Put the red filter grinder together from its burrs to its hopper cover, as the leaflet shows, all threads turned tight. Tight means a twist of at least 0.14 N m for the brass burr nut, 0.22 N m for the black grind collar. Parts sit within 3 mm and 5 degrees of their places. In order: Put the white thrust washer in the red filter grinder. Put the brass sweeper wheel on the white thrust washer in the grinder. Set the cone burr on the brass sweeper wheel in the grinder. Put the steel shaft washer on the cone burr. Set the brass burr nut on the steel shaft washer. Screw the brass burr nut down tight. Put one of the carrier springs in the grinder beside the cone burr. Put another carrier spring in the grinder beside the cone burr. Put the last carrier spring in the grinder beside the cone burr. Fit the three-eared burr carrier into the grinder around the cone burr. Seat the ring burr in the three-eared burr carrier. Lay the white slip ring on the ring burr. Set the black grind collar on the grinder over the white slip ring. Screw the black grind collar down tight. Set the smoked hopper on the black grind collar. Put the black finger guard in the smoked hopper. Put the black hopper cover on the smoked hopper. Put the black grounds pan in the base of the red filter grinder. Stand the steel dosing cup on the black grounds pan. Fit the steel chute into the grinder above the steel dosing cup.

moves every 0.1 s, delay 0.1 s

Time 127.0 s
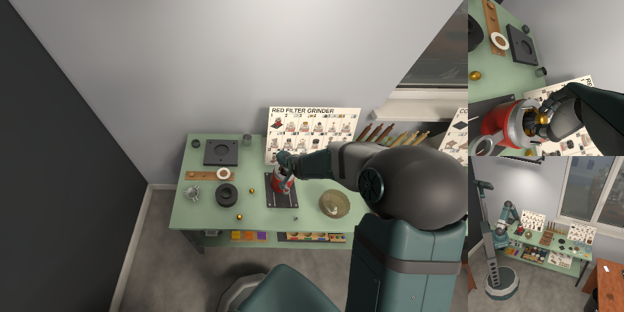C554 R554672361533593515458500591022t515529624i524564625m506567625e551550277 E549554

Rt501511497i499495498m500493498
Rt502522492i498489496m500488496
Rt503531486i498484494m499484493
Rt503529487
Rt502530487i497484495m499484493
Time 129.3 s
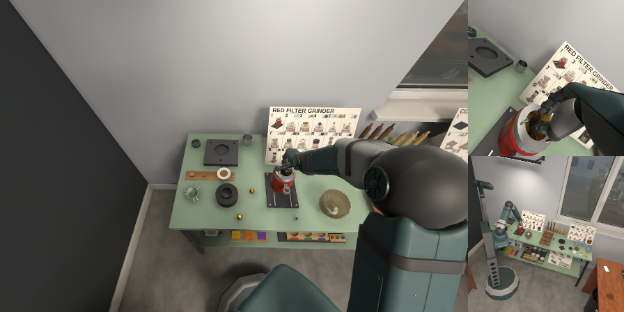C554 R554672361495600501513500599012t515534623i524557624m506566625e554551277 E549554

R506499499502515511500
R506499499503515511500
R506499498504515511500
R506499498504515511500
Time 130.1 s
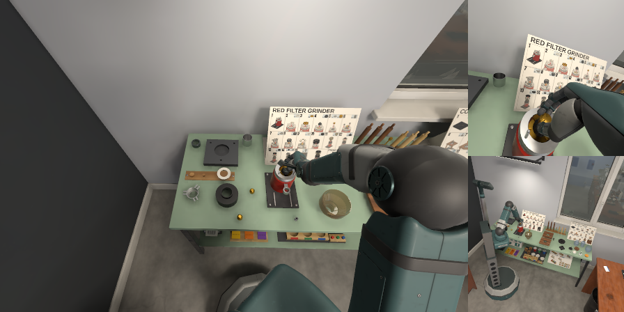C554 R554672361468593520552499586013t511534623i525558624m507566625e555551277 E549554

R505500497502505504500t508530486i497489495
Rt506523491i498492496m498484493
Rt502508498i499497499m499494498
Rt500499500i500501500m500501500
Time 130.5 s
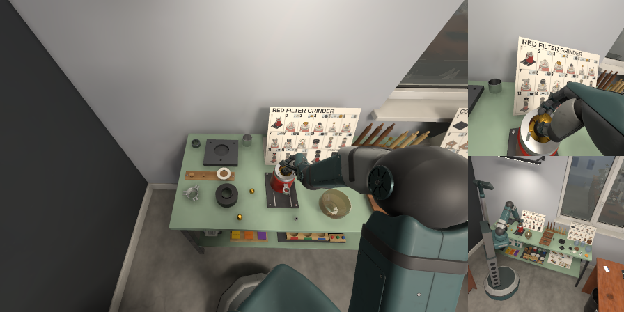C554 R554672361465590526557499582014t511534623i524559624m507566625e555551277 E549554

Rt500497500i500503500m501503500
Rt500496500i500504500m501505500
Rt501492500i500507500m500507500
R501499499t503491500i499507500m499503500
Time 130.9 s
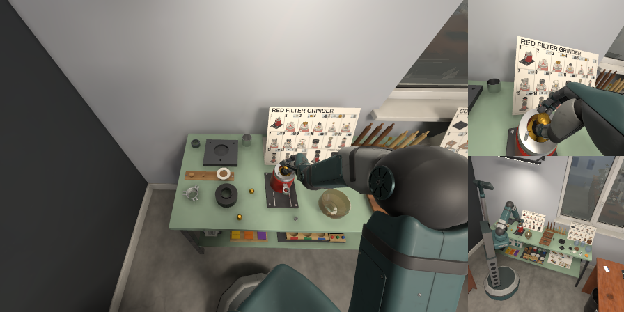C554 R555672361465590526558500582022t512530624i525564625m508570625e555551277 E549554

R500499500t503495501i499507500m499498500
Ri499502500
R500500500t501501501
hold
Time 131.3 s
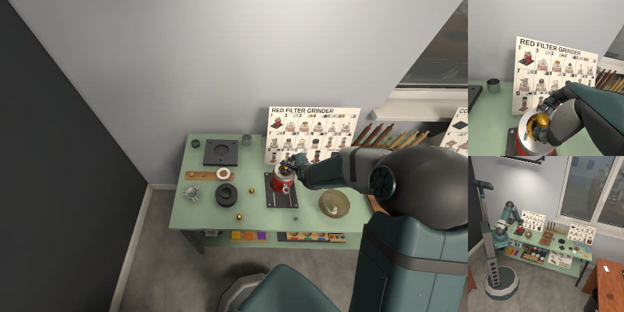C554 R555672361464590525558500581034t514523624i524571625m507571625e555551277 E549554

Ri500499500
hold
R500500500500499499500
R500500500499492493500
R499499501498484486500
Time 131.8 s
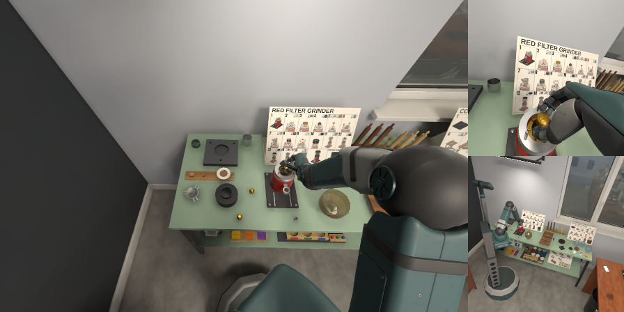C554 R555672361466591525556499583031t515524625i524570625m507570625e555551277 E549554

R497499502497477479500
R496499501497471474500
R496499501497468472500
R495500500497467472500
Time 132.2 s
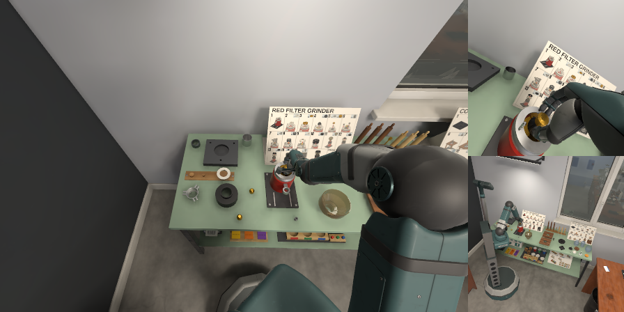C554 R555672361491599512520489597031t515524625i524570625m507570625e554550277 E549554

R495501499497468473500
R496501499497470475500
R497500500498475479500
R497500499499481485500t500506500i500496501m499495500
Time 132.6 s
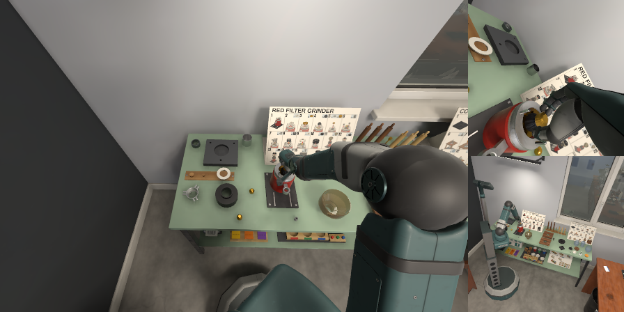C554 R554672361522597511476494597031t515524625i524570625m507570625e552550277 E549554

R498500499499490492500
Rt500506500i500495500m500495500
R500500500t500505500i500493500m500499500
Rt500505500i500493500
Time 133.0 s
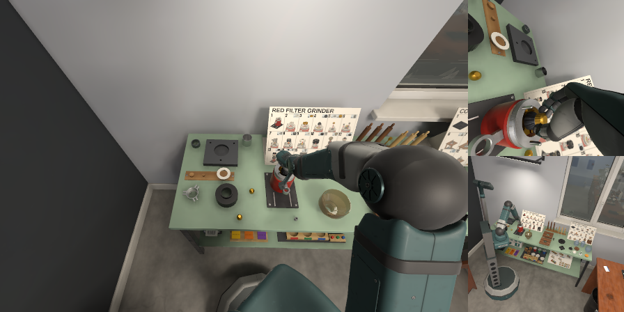C554 R554672361533593515458500591022t515529625i524565626m506566626e551550277 E549554

Rt500500499i500494500
Rt501508497i499496498m500495498
Rt502522492i498490495m500488495
Rt504534486i497484493m499483493
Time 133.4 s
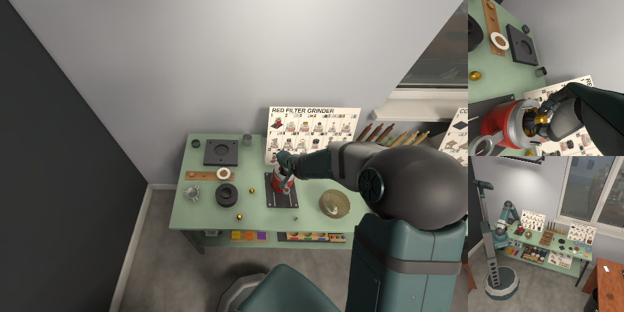C554 R554672361533593515458500591018t515530624i524562626m506565625e551550277 E549554

Rt504535484i497483493m499483492
Rm499483492
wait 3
R501499501499503503500
R501499501498507506500
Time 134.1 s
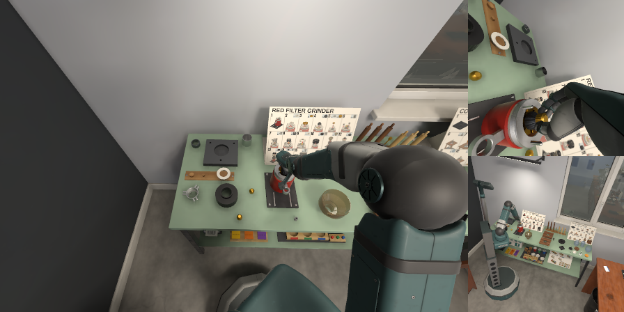C554 R554672361533593514459500591015t515533624i524561625m507565625e551550277 E549554

R501498501498510508500
R502498502497512509500
R503498502497513510500
R503498501498514510500
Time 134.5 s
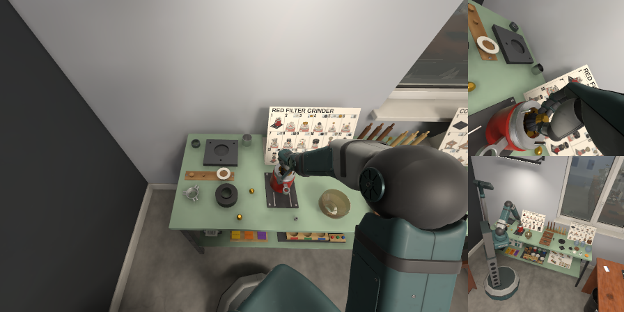C554 R554672361522597506474500596015t513532624i524560625m507565625e552550277 E549554

R503498501498515511500
R504498501499515511500
R504498501499515510500t510534484i497488495m498481492
R505499500500515510500
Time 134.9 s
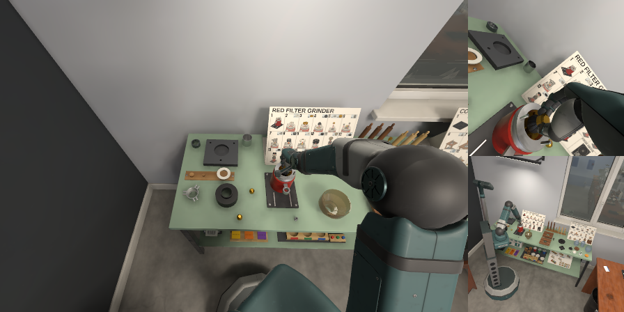C554 R554672361508600501495499600014t510533624i524558624m507566625e553551277 E549554

R505499500500515510500t512534484
R505499500500515510500
R505499500501515510500t514533484
R505499500502515511500
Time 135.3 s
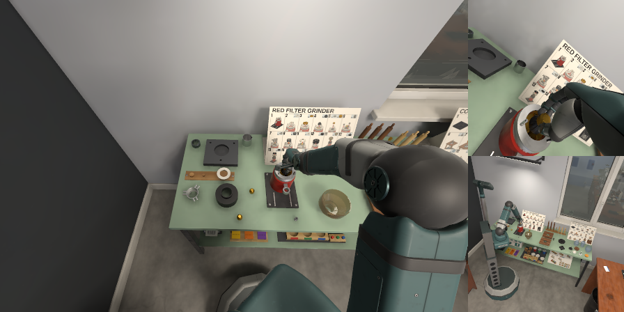C554 R554672361493600501516500599014t508534623i524558624m505566625e554551277 E549554

R505499499503515511500
R505499499504515511500t516533484i497487494m500480491
R505499499504515511500
R505499498505515511500
